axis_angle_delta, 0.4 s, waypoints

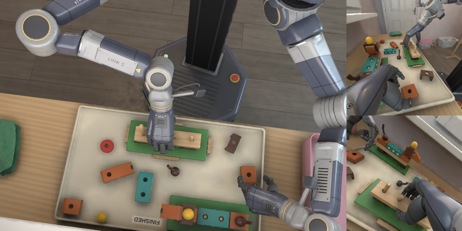R 433 22 81, -2 10 -100, 97 24 0, 45, tips 15 17 124, 22 77 126, 4 77 126, -13 77 122, -27 73 109. L 472 292 89, -55 -19 -82, -33 94 0, 36, tips 15 -11 124, 15 -82 125, 7 -43 74, -10 -40 66, -21 -39 60. Base. Camera 645 103 1053, -27 -9 -96, -33 94 0

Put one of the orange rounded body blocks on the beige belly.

right position: 0.0 0.0 0.0; gripper: 5.7; thumb: 0.0 -0.7 0.0; index: 0.0 0.6 0.0; middle: 0.0 0.6 0.0; ring: 0.0 0.6 0.0; little: 0.0 1.1 0.0
left position: 0.0 0.0 0.0; gripper: 3.7; thumb: 0.0 0.0 0.0; index: 0.0 0.0 0.0; middle: 0.0 0.0 0.0; ring: 0.0 0.0 -0.1; little: 0.0 0.0 0.0
base: 0.0 0.0 0.0
